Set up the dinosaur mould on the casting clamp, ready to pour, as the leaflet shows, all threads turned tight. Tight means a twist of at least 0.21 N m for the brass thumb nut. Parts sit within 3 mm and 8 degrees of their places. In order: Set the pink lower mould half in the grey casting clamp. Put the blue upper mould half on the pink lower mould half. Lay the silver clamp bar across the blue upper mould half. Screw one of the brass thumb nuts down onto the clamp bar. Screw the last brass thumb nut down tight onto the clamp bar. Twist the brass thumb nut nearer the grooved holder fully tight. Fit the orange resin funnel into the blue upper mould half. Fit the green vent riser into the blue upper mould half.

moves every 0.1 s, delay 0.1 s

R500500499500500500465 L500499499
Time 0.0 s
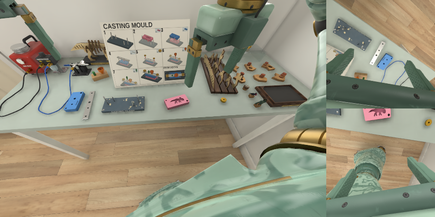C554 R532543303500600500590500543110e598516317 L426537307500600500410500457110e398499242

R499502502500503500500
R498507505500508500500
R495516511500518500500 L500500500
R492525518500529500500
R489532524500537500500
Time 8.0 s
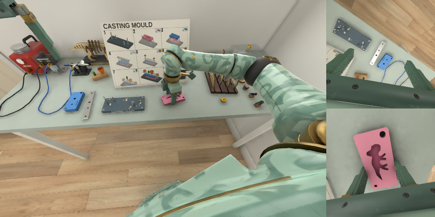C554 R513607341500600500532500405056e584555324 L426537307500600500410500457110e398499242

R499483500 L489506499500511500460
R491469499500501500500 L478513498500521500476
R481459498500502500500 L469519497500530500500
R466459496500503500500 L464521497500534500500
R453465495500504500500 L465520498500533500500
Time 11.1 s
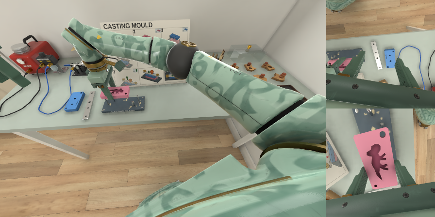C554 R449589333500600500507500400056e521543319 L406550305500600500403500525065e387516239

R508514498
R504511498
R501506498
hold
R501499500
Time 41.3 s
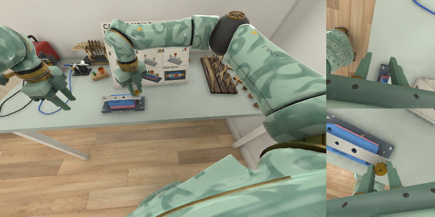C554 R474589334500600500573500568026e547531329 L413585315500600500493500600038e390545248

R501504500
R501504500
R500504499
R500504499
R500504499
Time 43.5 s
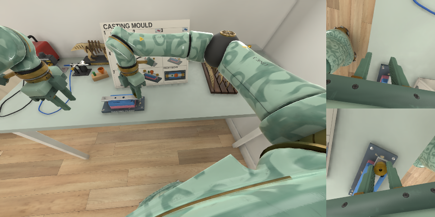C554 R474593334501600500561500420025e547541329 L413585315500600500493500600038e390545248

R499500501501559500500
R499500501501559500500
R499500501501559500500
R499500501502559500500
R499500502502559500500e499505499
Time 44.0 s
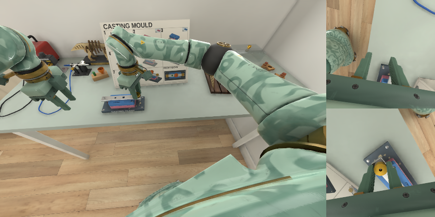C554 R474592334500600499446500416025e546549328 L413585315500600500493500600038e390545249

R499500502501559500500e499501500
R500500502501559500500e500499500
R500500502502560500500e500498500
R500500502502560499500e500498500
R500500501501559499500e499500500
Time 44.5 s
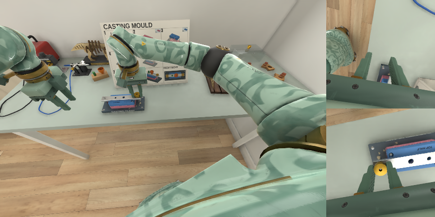C554 R474593335500600500401500510025e546549328 L413585315500600500493500600038e390545249

R500500501501559500500e500500500
R500500501501559500500e500499500
R501500501501559499500
R501500501501559499500e499501500
R500500501501560500500
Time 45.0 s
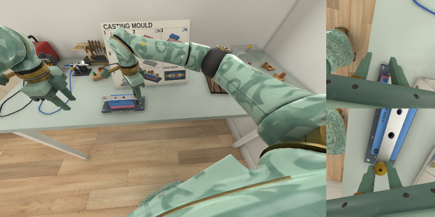C554 R474593334500600500464500593025e546550328 L413585315500600500493500600038e390545249

R500500500501552500510
R500499501501512500500
R499499500500469500500
R499498500500449500500
R500498499500445500500
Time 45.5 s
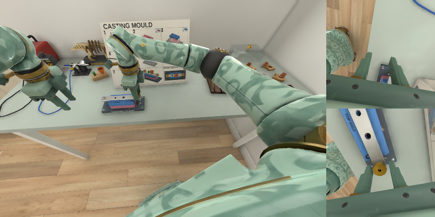C554 R474592334500600500485500599035e546548328 L413585315500600500493500600038e390545248

R500499499500445500500
R500499499500445500500
R500499500500445500500
R501499500499445500500
R501499500499445500500
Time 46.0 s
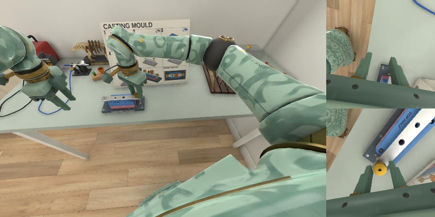C554 R474592335500600500407500538035e547541329 L413585315500600500493500600038e390545248

R500500499500445500500
R500499499500445500500
R500499499500445500500
R500499499499446501500
R500499499499446500500
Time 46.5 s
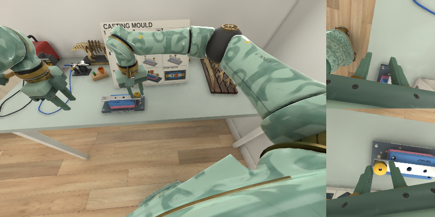C554 R474592335501600501414501449035e547536329 L413585315500600500493500600038e390545248

R501499500500445500500e500494500
R500499500500445500500
R501500499499445500500
R500499499499445501500
R500499499499445500500
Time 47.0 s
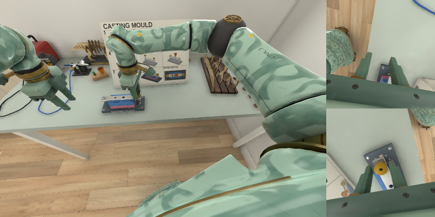C554 R474592334501600500509500400035e546531328 L413585315500600500493500600038e390545248

R500499500500445500500
R500499500500445501500
R501500499500445500500
R500499499500445500500
R500499499499449500500
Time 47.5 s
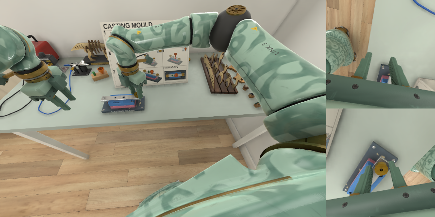C554 R474592335500600501585500447035e546527328 L413585315500600500493500600038e390545248

R500499500499468500500
R501500500500488500500
hold
hold
R500498499500524500486
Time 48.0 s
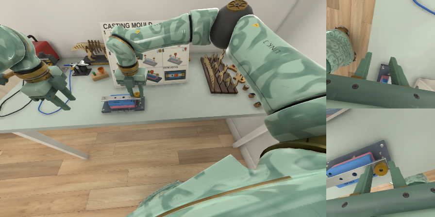C554 R474592335500600500600500494035e546525328 L413585315500600500493500600038e390545248

R500498499500547500500
R500499499500555500500
R500499500500555500500e501509501
R500499500501555500500
R500499500501555500495
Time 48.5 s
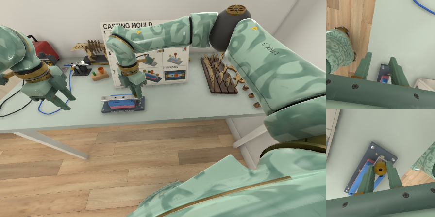C554 R474592334501600500561499421026e546529328 L413585315500600500493500600038e390545248

R500499500501555500500
R500499500500555500500
R500499500500555500500
R500499500501555500500
R500499500501555499500
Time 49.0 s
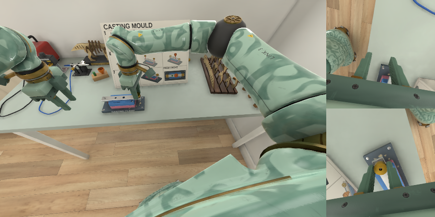C554 R474593335500600500464500407026e547533329 L413586315500600500493500600038e390545249

R500499500501555499500e500512501
R500499500501555500500
R500500500501555500500
R500500500501555500500
R500500500501555500500
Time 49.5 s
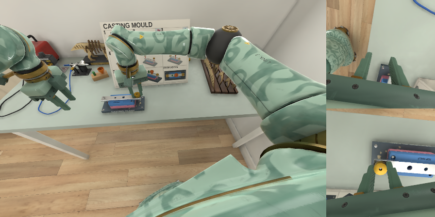C554 R474592334500600500402500482026e547539329 L413585315500600500493500600038e390545248

R500500500500555500500
R499500500500555500500
R499500500501555500500
R499500500501555500500
R499500500501555500500
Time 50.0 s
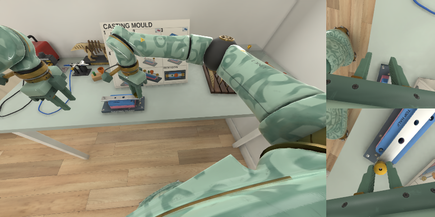C554 R474592334500600500434500575026e547545329 L413585315500600500493500600038e390545248

R499500500501555500500
R499500500501555500500
R499500501501547500510
R499500501501509500500
R499500499500469500500e500496500
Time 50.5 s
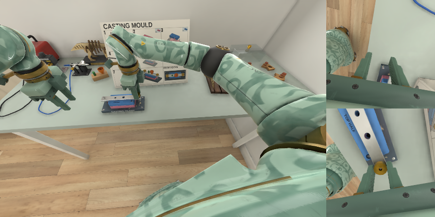C554 R474592335501600500517500598036e546549328 L413585315500600500493500600038e390545248

R500499499500449500500
R501499499499445500500
R501500499499445500500
R500499499499445501500
R500499499500445501500
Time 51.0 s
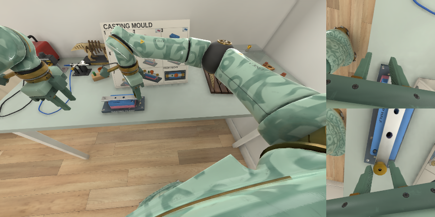C554 R474593335501600500439501579036e546545329 L413585315500600500493500600038e390545248

R500499499500445500500
R500499500500445500500
R500499500499445500500
R501500499499445500500
R501499499500445500500
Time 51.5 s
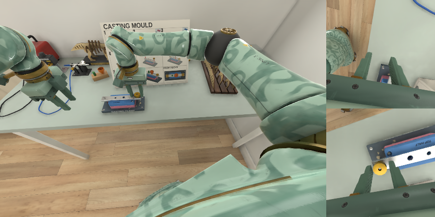C554 R474592335501600500402501478036e546537329 L413585315500600500493500600038e390545248

R500499499500445501500
R500499499499445501500e500495500
R500499500499445500500
R500499500500445500500
R500499499500445500500
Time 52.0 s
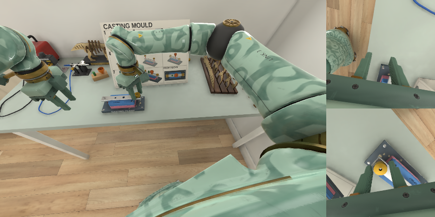C554 R474592335501600500468500405036e546532329 L413585315500600500493500600038e390545248

R501499499499445501500
R501499499499446501500
R500500500500446500500
R500499499500445500500
R500499499499445500500
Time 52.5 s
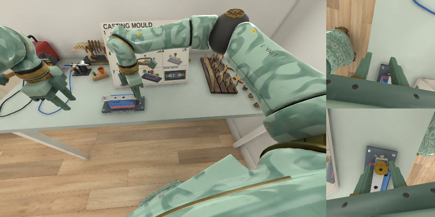C554 R474592335501600500556500417036e546529328 L413585315500600500493500600038e390545248

R501499500499445500500
R500500500500449501500
R500499499500468501500
R501499499500488500500
hold
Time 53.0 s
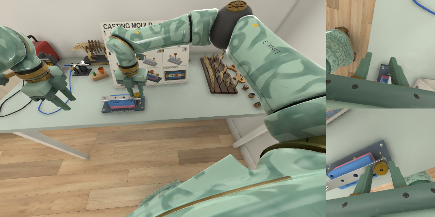C554 R474592334500600500600500492036e546525328 L413585315500600500493500600038e390545248

hold
R500499500500523500486
R500499500500546500500
R500500500500555500500
R499500500501555500500e500511502
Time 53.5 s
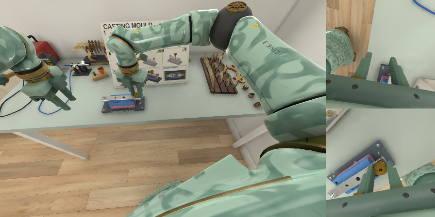C554 R474592334500600500592500461027e546526328 L413585315500600500493500600038e390545249

R499500500501555499500
R499500501501555500494
R499500501501555500500
R499500501501555500500
R499500501501555500500
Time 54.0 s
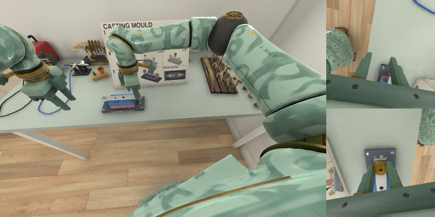C554 R474592334501600500514499401026e546531329 L413585315500600500493500600038e390545249

R499500501501555500500
R499500501501555500500
R499500501501555500500
R499500500502555500500
R499500500502555500500
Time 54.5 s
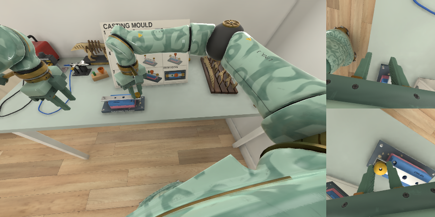C554 R474592334501600499417500444026e546536329 L413585315500600500493500600038e390545248

R499500500501555500500
R499500500500555500500
R499500500501555500500e500514499
R499500500501555500500
R499500500501555500500
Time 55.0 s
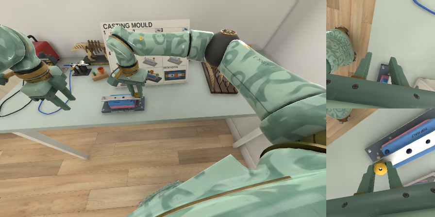C554 R474592334501600500405501533026e546540329 L413585315500600500493500600038e390545248

R499500501501555500500
R499500501501555500500
R499500501501555501500
R499500501501555501500
R499500501501548500510
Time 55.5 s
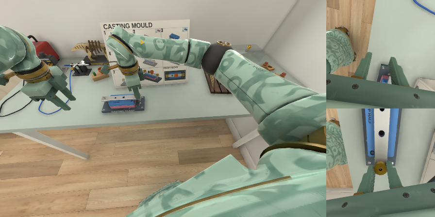C554 R474592334501600499489501599026e546548328 L413585315500600500493500600038e390545249

R499500501501510500500
R499500501501468500500
R500499500500448501500
R500499499499445501500
R500500499499445500500
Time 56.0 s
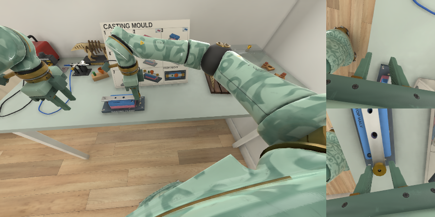C554 R474593335500600500465500594036e546545329 L413585315500600500493500600038e390545249

R501500499500445500500e501491501
R501499499500445500500
R500499500500445500500
R500499499499445500500
R500499499499445500500
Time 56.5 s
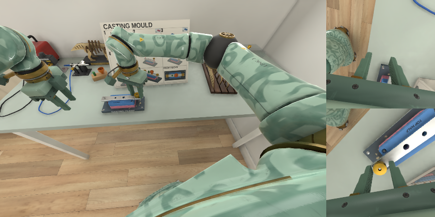C554 R474593335501600500404501529036e546540329 L413585315500600500493500600038e390545248

R500499499499446501500
R500499500500446501500
R501499500500445500500
R501499499500445500500
R500499499499445501500
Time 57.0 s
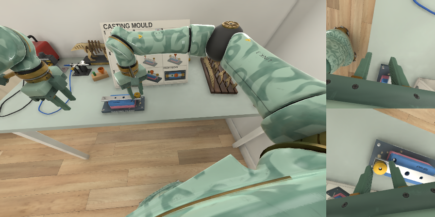C554 R474593335501600500433501426036e546533329 L413585315500600500493500600038e390545248

R500500499499445500500
R500499500500445500500e499494499
R500499499500445500500
R501499499499445500500
R500499500499445500500
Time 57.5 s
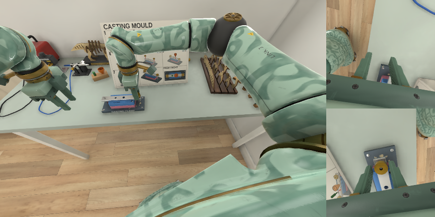C554 R474593335501600500529500404036e546530328 L413585315500600500493500600038e390545249

R500500500499445501500
R500500499499445501500
R501499499500446500500
R500499499500449500500
R500499500500468500500
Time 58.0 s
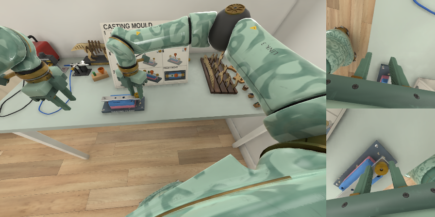C554 R474593335501600500596499474036e545526328 L413585315500600500493500600038e390545249

R500499500500488500500
hold
hold
R501499500500523500486
R502499500500546500500
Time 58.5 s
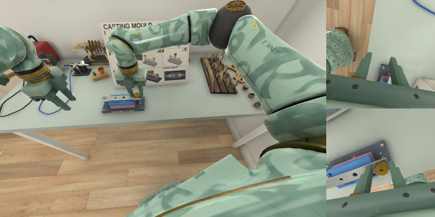C554 R474593335501600500600499493036e545526328 L413585315500600500493500600038e390545249

R501499500500555500500
R500499500500556500500e503510502
R500499500501555500500
R500499500501555500495
R500499500501555500500
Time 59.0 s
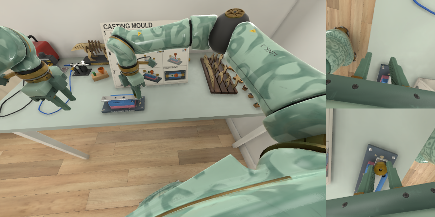C554 R474593334500600499544499410026e546530328 L413585315500600500493500600038e390545248

R500499500501555500500
R500499500501555499500
R500499500501555499500
R500499501501555500500
R500499501501555500500
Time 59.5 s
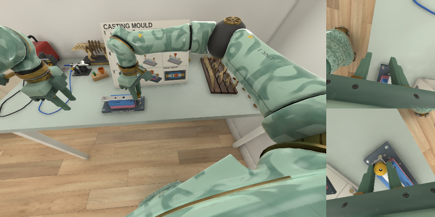C554 R474593334500600499455500411026e547533329 L413585315500600500493500600038e390545249

R500499501501555499500
R500499501501555499500
R500500501501555499500
R500500501501555499500e499513500
R500500501501555499500
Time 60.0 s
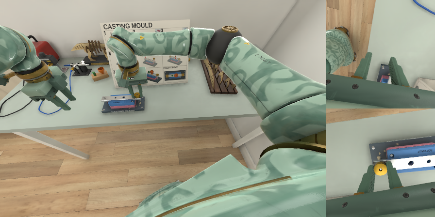C554 R474593334500600499400500503026e547540329 L413585315500600500493500600038e390545249

R500500501501555499500
R500500501501555500500
R500500501501555500500
R500500501501555500500
R500500501501555500500
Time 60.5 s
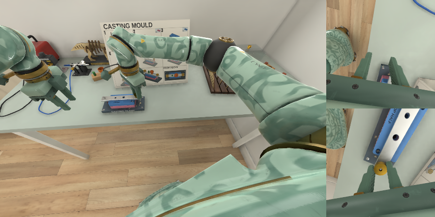C554 R474593334500600500450500587026e547546329 L413585315500600500493500600038e390545249

R500500501501555500500
R500500501501548500510
R500500501500510500500
R500500501500468500500
R500499499500448500500
